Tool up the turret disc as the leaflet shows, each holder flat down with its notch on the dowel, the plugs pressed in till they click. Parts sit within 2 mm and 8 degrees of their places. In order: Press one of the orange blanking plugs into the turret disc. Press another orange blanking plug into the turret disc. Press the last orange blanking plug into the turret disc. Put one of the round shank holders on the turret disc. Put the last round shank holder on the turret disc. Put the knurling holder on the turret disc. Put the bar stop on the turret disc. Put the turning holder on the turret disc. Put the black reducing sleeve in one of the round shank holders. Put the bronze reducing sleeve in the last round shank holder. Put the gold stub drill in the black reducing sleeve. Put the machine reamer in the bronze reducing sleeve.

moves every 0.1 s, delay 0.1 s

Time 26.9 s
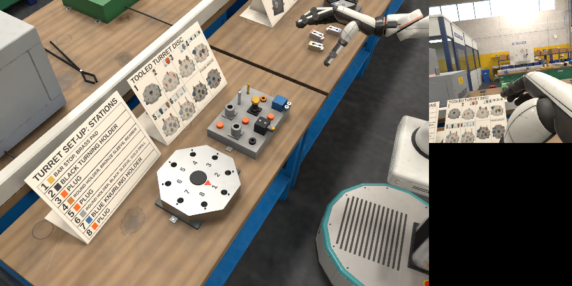C552 R578715524422559479449461576136t521485675i530648677m506649678r482650673l460647646e714658446

hold
B503504500
B510513500
B519525500
B527535500
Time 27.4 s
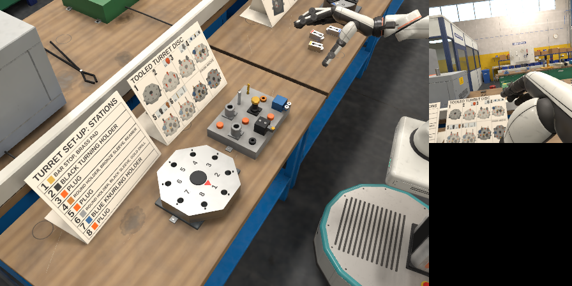C552 R575714522422559479449461576136t521484675i530648677m506649678r482650673l460647646e711658444

B532541500
B535544500
R499500500 B533543500
B529538500
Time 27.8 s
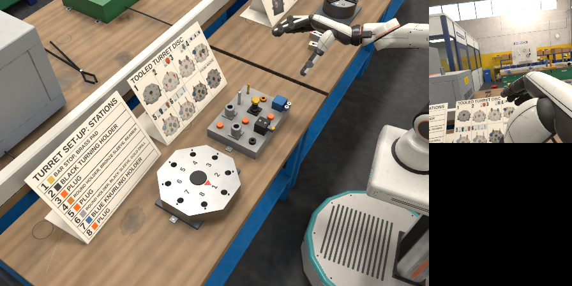C552 R554715511422559479449461576136t521484675i530648677m506649678r482650673l460647646e693658434

B521527500
B512516500
hold
hold
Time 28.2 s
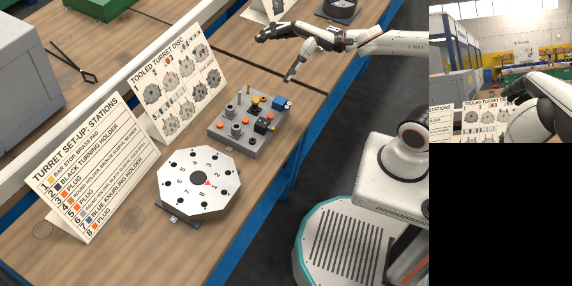C552 R542715504423560479449461576136t521484675i530648677m506649678r482650673l460647646e679658426

hold
hold
hold
hold
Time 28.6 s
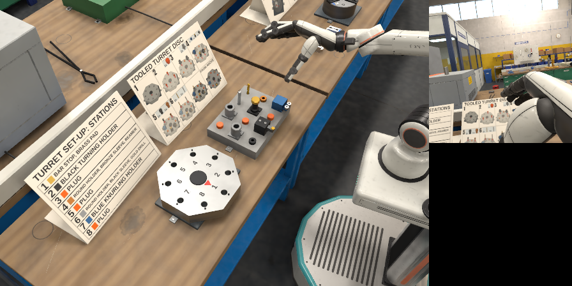C552 R543715505422559479449461576136t521484675i530648677m506649678r482650673l460647646e679658426

hold
Rm500499500
Ri498500500m500483501r500491501l500499501
Ri495500500m500438481r500454496l502475509
Ri493500499m502420447r502414462l507431500
Ri494500499m503440437r503425433l510413463
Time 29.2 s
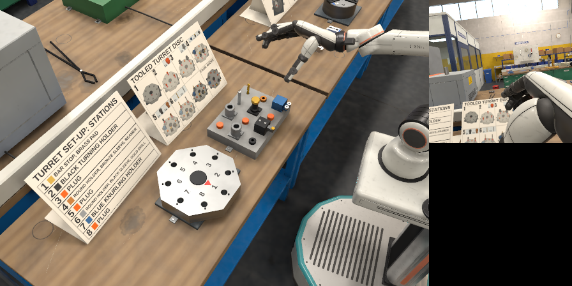C552 R543715505422559479449461576120t521484675i526648677m505602668r482616672l461630653e679658426

Rm503477455r503462431l507442435
Rm501495482r501493461l502480445
Rm500499491r501499487l500500477
Rm500500494r500500497l501500496
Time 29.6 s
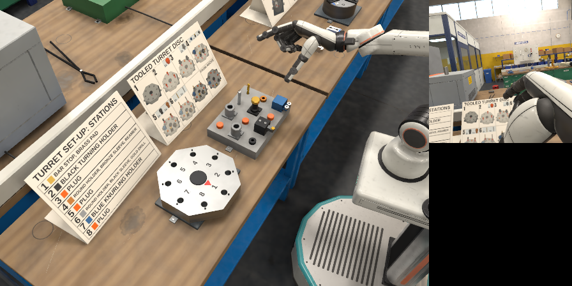C552 R543715505422559479449461576100t521484675i522648676m509562611r486557596l469554590e679658426

Rr500500498l501500497
hold
Rr500500499l501500497
Rl500501498
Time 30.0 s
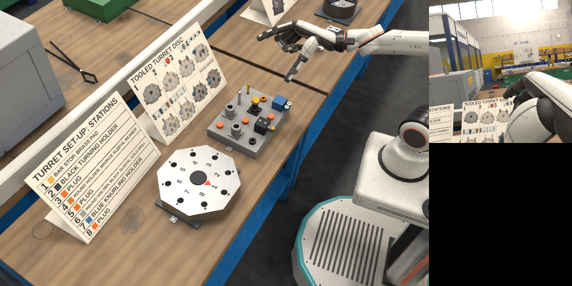C552 R543715505422559479449461576100t521484675i522648676m509562606r486557594l470554587e679658426

R497496501500498499500
R493491501499495498500l500501499
R488489502499492496500
R484491502499489495500i500498501
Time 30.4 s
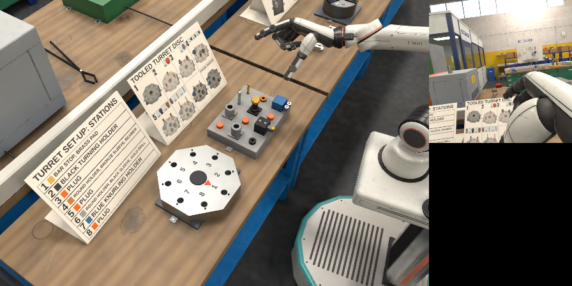C552 R541713505425561474444462574100t521484675i522648676m509562606r486557594l469555585e677658428

R479494502499486494500t500506501i500487502
R476496502499485493500t500511501i500481502
R475497502499484492500t500512501
R475497502500484492500t500513500i500489500
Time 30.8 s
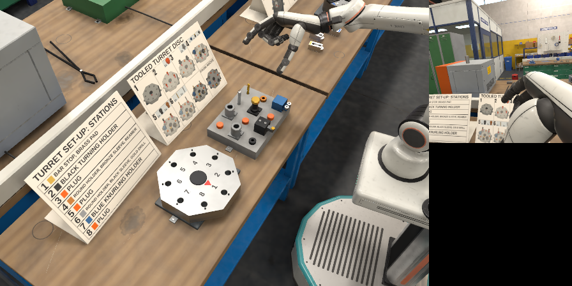C552 R533711505439568459426470561083t522493676i522632678m509562606r486557594l470556585e666653439

R475498501500484492500t500512500i500488500
R474498500501484492500t500512500i500488500
R473498500501484493500t500513500i500488498
R474498500502484493500t500512500i500488489
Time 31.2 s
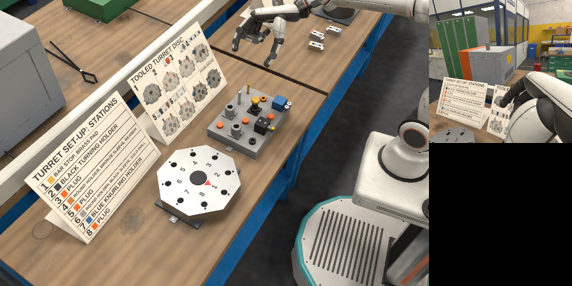C552 R521710504463576446409482537057t522510677i522615678m509562606r486557594l470556585e647653459

R474500499503484493500t500510499i501488482
R473502499503484493500t500509494i502489482
R473507498503484494500t500510486i501497491
R474512498504485494500t501509483i501497496
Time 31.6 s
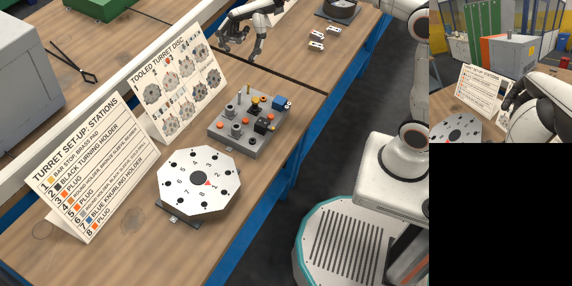C552 R512712504484581443402491516037t522523673i523600658m509562606r486557594l470556585e634657469

R477519497504487495500t500504490i500498499
R481525497503488496500t501504491
R487527498502492497500t501504495
R493525499501496499500
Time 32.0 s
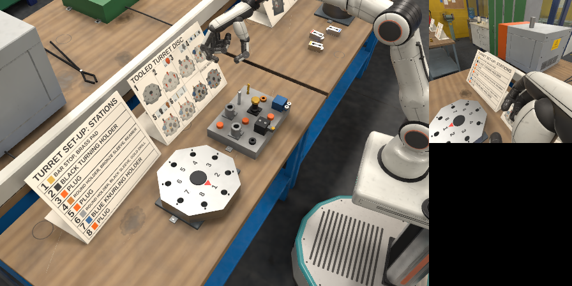C552 R503721504502584446400500495028t523531657i524599656m509562606r486557594l470556585e618666480

R498517499501498500500t500499502
Rt500501502i501496499m500500499r500500499l501500499
Rt500501499i500499500m500499500r500501500l501500500
R501499500t500502498i500498499m500500499l500500499
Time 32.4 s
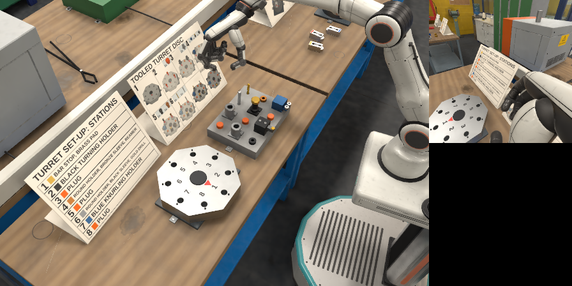C552 R502728503505585447400501492025t523533657i524596656m509562605r486557593l470556585e614669482

Rt500498499i500502501m500500501r500500501l500500501
R501501500t500502499i500501500l501500500
R501504500t501501500i500502501l501500500e500506500
R501510500t500502500e500512500
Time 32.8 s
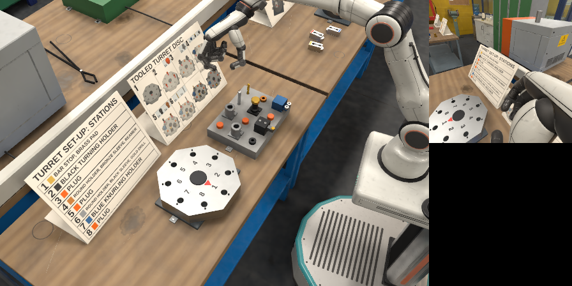C552 R502728504504585447400500493025t523534655i524598656m509562606r486557594l470556585e614669482

R501516500e500518500
R501520499e500520500
R501524499e500521500
R501524500e500521500
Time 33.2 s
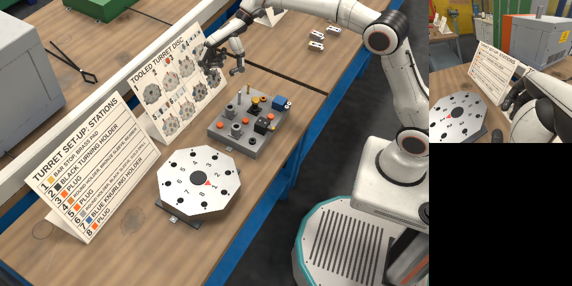C552 R501736503504585447400500493024t523535655i524598657m509562606r486557594l470556585e614676482

R501521500e500521500
R502519500e500520500
R502519500e500520500
R501520500e500521500
